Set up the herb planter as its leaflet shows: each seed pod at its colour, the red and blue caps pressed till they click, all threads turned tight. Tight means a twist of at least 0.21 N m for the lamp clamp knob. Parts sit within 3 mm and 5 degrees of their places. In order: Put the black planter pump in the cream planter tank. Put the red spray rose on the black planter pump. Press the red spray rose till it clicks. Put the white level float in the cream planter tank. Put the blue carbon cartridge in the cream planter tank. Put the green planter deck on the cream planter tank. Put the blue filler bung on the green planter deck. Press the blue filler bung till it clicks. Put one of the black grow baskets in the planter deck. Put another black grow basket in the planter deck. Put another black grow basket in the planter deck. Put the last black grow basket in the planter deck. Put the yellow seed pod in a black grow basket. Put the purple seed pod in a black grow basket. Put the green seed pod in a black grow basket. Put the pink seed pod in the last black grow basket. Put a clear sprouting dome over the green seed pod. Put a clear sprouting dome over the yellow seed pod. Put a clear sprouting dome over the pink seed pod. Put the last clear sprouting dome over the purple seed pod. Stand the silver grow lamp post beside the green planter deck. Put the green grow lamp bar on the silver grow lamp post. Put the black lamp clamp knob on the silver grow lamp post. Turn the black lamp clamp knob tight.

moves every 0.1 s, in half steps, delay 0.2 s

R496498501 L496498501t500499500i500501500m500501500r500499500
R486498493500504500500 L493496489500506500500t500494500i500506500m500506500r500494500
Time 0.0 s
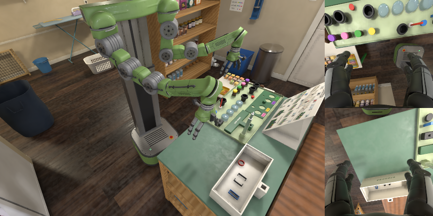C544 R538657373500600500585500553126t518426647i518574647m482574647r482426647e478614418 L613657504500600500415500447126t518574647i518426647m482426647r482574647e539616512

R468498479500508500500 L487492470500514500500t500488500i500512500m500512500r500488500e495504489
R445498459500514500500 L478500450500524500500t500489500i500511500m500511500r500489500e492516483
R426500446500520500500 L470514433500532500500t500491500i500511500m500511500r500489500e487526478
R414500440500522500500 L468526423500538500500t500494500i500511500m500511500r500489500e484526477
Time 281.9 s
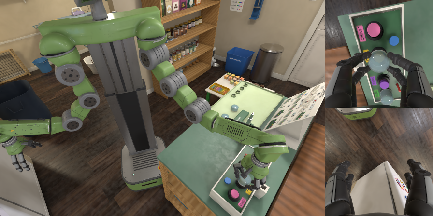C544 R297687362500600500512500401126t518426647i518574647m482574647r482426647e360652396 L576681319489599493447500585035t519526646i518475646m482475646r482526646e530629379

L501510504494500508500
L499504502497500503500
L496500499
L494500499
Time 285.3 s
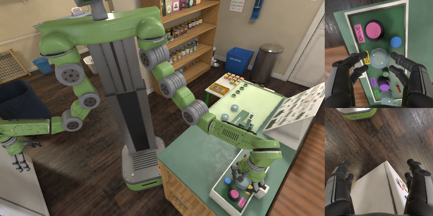C544 R297687362500600500512500401126t518426647i518574647m482574647r482426647e360652396 L575679320500600499449500586052t519534646i518466646m482466647r482534646e526632378

L518490601502516500500
L517506609502518501500
L517512609502518501500
L519516606502516501500
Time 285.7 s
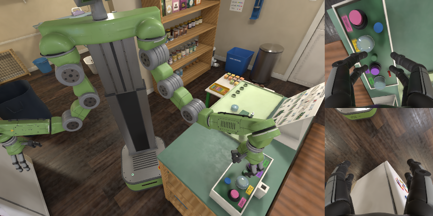C544 R297687363500600500512500401126t518426647i518574647m482574647r482426647e360652396 L578675339500600499459501591052t519534646i518466646m482466647r482534646e525639390

L519516606502516501500
L517516609502518501500
L517516609502518501500
L517514609502518500500
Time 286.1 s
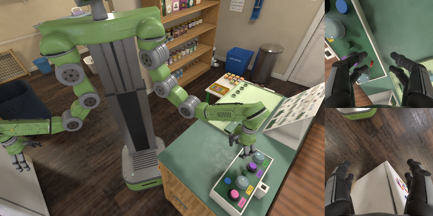C544 R297687362500600500512500401126t518426647i518574647m482574647r482426647e360652396 L582678362500600499471501596052t519534646i518466646m482466647r482534646e523644403

L519514608502518500500
L519514608502516501500
L517516607502516501500
L517516607502518500500
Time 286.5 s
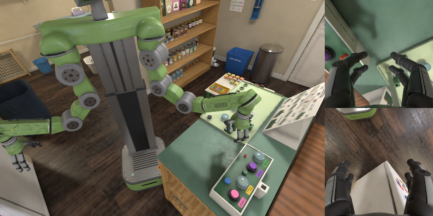C544 R297687363500600500512500401126t518426647i518574647m482574647r482426647e360652396 L586681385500600499484501599052t519534646i518466646m482466647r482534646e520646415

L517514607502518500500
L517514607502516500500
L517514605502516500500
L519516605502516500500
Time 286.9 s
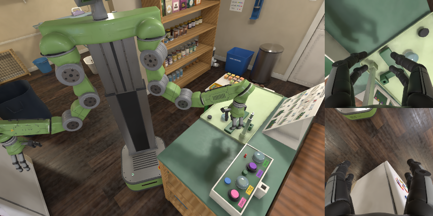C544 R297687362500600500512500401126t518426647i518574647m482574647r482426647e360652396 L589684409500600499497501600052t519534646i518466646m482466647r482534646e519647423

L518522601502516500500
L514536587500516500500
L510546570500514500500
L505546540502508500500
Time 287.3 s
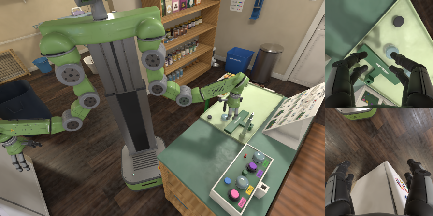C544 R297687363500600500512500401126t518426647i518574647m482574647r482426647e360652396 L593690430499600499510501600052t519534646i518466646m482466647r482534646e520649431

L501536514501504498500
L500520502
L500506500
hold
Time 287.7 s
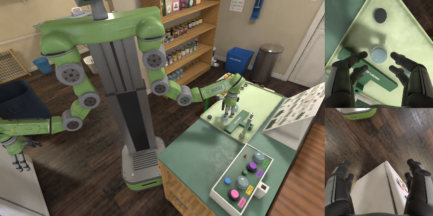C544 R297687363500600500512500401126t518426647i518574647m482574647r482426647e360652396 L594698435499600499514501599052t519534646i518466646m482466647r482534646e519652432

hold
hold
hold
hold
hold
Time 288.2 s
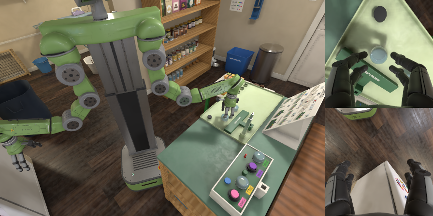C544 R297687363500600500512500401126t518426647i518574647m482574647r482426647e360652396 L594698435500600500514500599052t519534646i518466646m482466647r482534646e519652432

hold
L498500499
hold
hold
Le496460501
Le496460501
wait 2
L500506502
L499516502
L499526502
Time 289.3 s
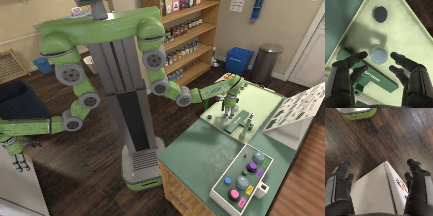C544 R297687363500600500512500401126t518426647i518574647m482574647r482426647e360652396 L594698435500600500514500599052t519534646i518466646m482466647r482534646e519652432

L499530502
L500528500
L500522500
L498514500
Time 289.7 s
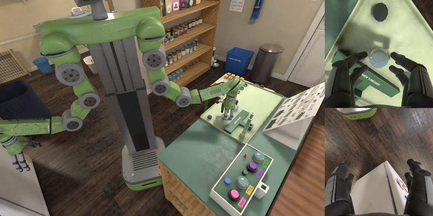C544 R297687363500600500512500401126t518426647i518574647m482574647r482426647e360652396 L594705435500600500514500599052t519534646i518466646m482466647r482534646e518654432

hold
hold
hold
hold
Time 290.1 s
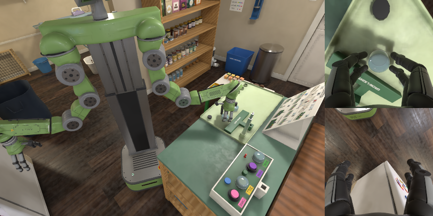C544 R297687363500600500512500401126t518426647i518574647m482574647r482426647e360652396 L594706435500600500514500599052t519534646i518466646m482466647r482534646e518654432

Lt500495500i500505500m500506500r500495500
Lt500490500i500511500m500511500r500489500
Lt500492500i500508500m500508500r500492500
Lt500498500m500505499r500495499
Lt499499500i500503499m500504499r500497499
hold
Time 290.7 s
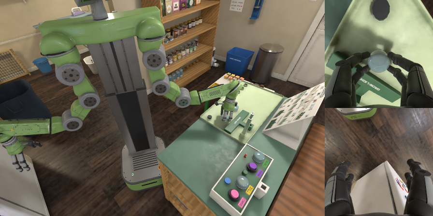C544 R297687363500600500512500401126t518426647i518574647m482574647r482426647e360652396 L594706435500600500514500599036t519526646i518473646m482473647r482527647e518654432

hold
Li500502500
hold
hold
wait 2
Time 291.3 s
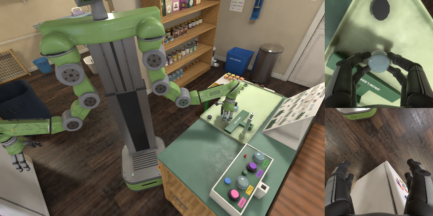C544 R297687363500600500512500401126t518426647i518574647m482574647r482426647e360652396 L594706435500600500514500599036t518526646i518474646m482474646r482526646e518654432

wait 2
L500478498
L497456488500498500500
L491446463500496500500
L483446436500494500500
L478456415500492502500
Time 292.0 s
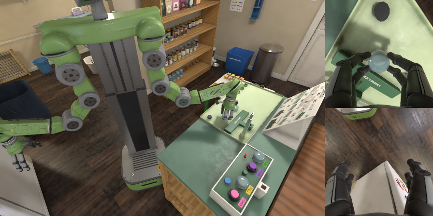C544 R297687363500600500512500401126t518426647i518574647m482574647r482426647e360652396 L593699431500600500513500599036t518526646i518474646m482474646r482526646e518653431

L475468403500492502500
L474476399499492502500
L476476399498492500500
L476478399498494500500
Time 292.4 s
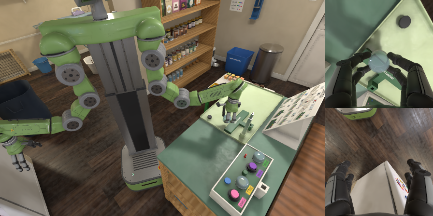C544 R297687363500600500512500401126t518426647i518574647m482574647r482426647e360652396 L588692414500600500507499600036t518526646i518474646m482474646r482526646e516651424

L474478399498494500500
L472478400498492500500
L474478399498492500500
L477476401498492500500
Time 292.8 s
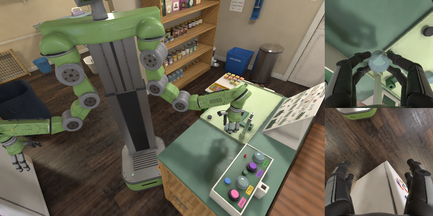C544 R297687362500600500512500401126t518426647i518574647m482574647r482426647e360652396 L582686388500600500501500600036t518526646i518474646m482474646r482526646e515650417

L475476401499492502500
L475476401498492500500
L474476399498494500500
L475476401498494500500
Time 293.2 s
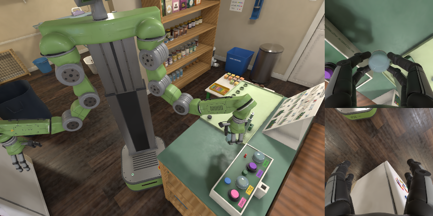C544 R297687362500600500512500401126t518426647i518574647m482574647r482426647e360652396 L578682369500600500496500600036t518526646i518474646m482474646r482526646e518646407

L475476401498492500500
L473478402498492500500t501498500i499502500m499502500r499497500
L475476401498494499500i499502500m499502500r499497500
L475476401498494499500i499502499m499502499r499497499
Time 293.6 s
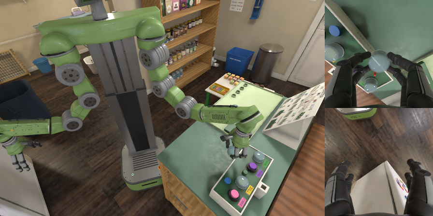C544 R297687362500600500512500401126t518426647i518574647m482574647r482426647e360652396 L571677344499600501489499599036t518526646i518474646m482474646r482526646e520641394

L475474401498492500500i499502499m499503499r499497499
L475478401498492500500i499502499m499503499r499497499
L475484403498492499500i499502499m499503499r499497499
L477500413498494499500i499502500m499503500r499497500
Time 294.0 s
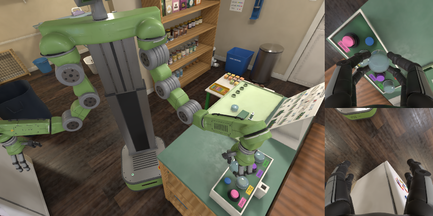C544 R297687362500600500512500401126t518426647i518574647m482574647r482426647e360652396 L566673324499600501484499599035t519526647i518474646m482474646r482526646e522634379

L481518426496494499500i499502500m499502500r499497500
L490532457i499502500m499502500r499497500
L499532486i499503499m499503499r499497499
L502520501i499503499m499503499r499497499
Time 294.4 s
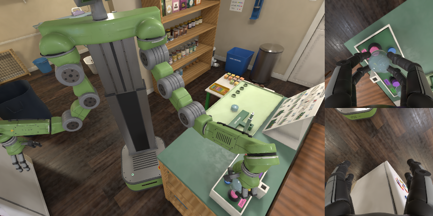C544 R297687362500600500512500401126t518426647i518574647m482574647r482426647e360652396 L562675306500600501480499598036t519526647i518474646m482474646r482526647e521626370

L501506504498500500500i499503499m499503499r499497499
L501502504i499502499m499502499r499497499
Li499502500m499502500r499497499
Li499502500m499502500r499497499
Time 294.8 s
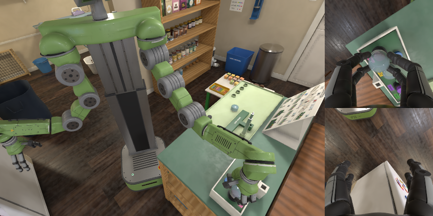C544 R297687363500600500512500401126t518426647i518574647m482574647r482426647e360652396 L562678305499600500479500598035t519526647i518474646m482474646r482526646e521627370

Li499502500m499503500r499497499
Li499502499m499503499r499498499
Li499502499m499503499r499498499
Li499502499m499503499r499497499
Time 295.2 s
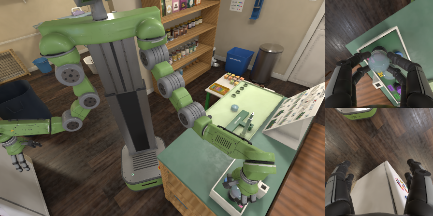C544 R297687362500600500512500401126t518426647i518574647m482574647r482426647e360652396 L562679305500600500479500598035t519526647i518474646m482474646r482526646e521627370

Li499502500m499502500r499497500
Li499502500m499502500r499497500
Li499502500m499502500r499497500
L501498504m499503499r499497499
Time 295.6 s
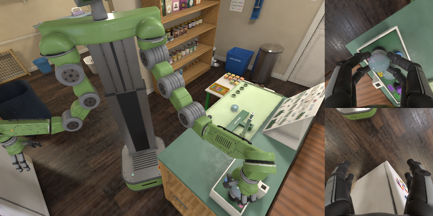C544 R297687362500600500512500401126t518426647i518574647m482574647r482426647e360652396 L562679305500600500479500598035t519526647i518474646m482474646r482526646e521627370

Lm499503499r499497499
Lm499503499r499497499
Li499502500m499503500r499497500e497482503
Li499502500m499502500r499497500e497482503
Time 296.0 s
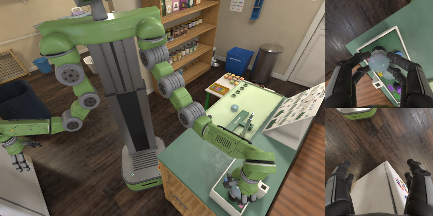C544 R297687362500600500512500401126t518426647i518574647m482574647r482426647e360652396 L562679305500600500479500598035t519526647i518474646m482474646r482526646e521627370

Le497482503
Li499502499m499503499r499497499
Li499502499m499503499r499497499
L497500503501500496500i499502499m499503499r499497499
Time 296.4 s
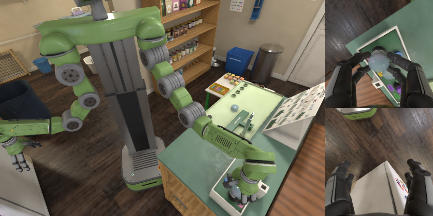C544 R297687362500600500512500401126t518426647i518574647m482574647r482426647e360652396 L562679305500600500479500598035t519526647i518474646m482474646r482526647e521627370

L492506502503500487500i499502500r499497499
L488510501504500483500i499502500r499497499
L488512503504500483500i499502500m499502500r499497499
L490512500504500483500
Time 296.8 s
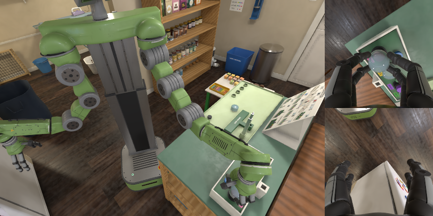C544 R297687362500600500512500401126t518426647i518574647m482574647r482426647e360652396 L561680305509600502480500598035t519526647i518474646m482474646r482526646e518630370

L492514502504500481500
L494514501503500485500m499503499
L499510502
hold
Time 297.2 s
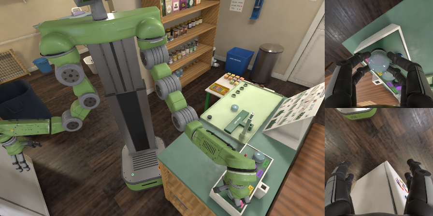C544 R297687362500600500512500401126t518426647i518574647m482574647r482426647e360652396 L559683305520598504479500598036t519525647i518474646m482474646r482526646e513634371

L505502505
L509500504
L507500504499500502500
L505500503497500505500
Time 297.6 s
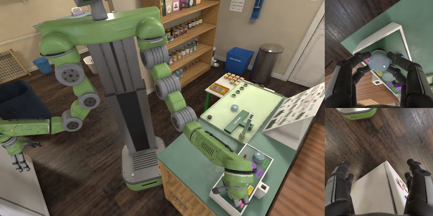C544 R297687362500600500512500401126t518426647i518574647m482574647r482426647e360652396 L560684306520598505479500598035t519525647i518474646m482474646r482526646e513634371

L507500503496500511500
L507500504497500515500
L507502504496500517500
L507504504496500517500r500498500
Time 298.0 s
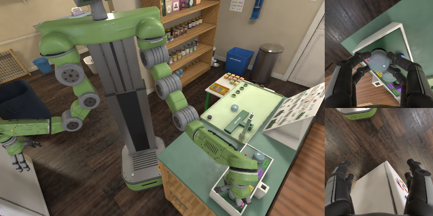C544 R297687362500600500512500401126t518426647i518574647m482574647r482426647e360652396 L561684306511599502480500598035t519525647i518474646m482474646r482526646e516632371

L507504504496500517500
L501504504497500515500
L496504501t499499499
L494504501
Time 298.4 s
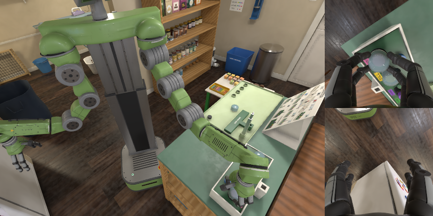C544 R297687362500600500512500401126t518426647i518574647m482574647r482426647e360652396 L562685306501600500479500598036t519526647i518474646m482474646r482526646e520629371

L496504501
hold
hold
hold
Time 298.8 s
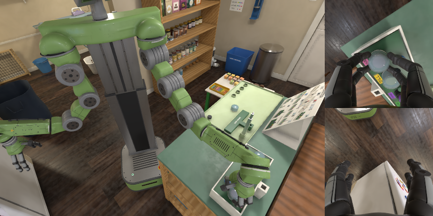C544 R297687362500600500512500401126t518426647i518574647m482574647r482426647e360652396 L561687306500600500479500598036t518526646i518474646m482474646r482526646e520629371

Lt500499500i500501500m500501500r500499500
Lt500499500i500501500m500501500r500499500
Lt500501500i500499500m500499500r500501500
Lt500502500i500498500m500498500r500502500
Lt500503500i500497500m500497500r500503500
Lt500503500i500497500m500497500r500503500
Lt500506500i500494500m500494500r500506500
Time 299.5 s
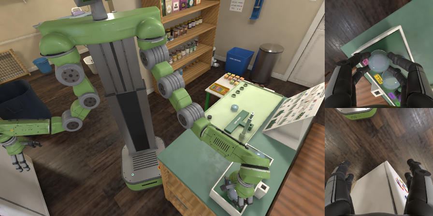C544 R297687362500600500512500401126t518426647i518574647m482574647r482426647e360652396 L561687306500600500479500598039t518528646i518473647m482473646r482528647e520629371

hold
Li500496500m500496500r500504500
hold
hold
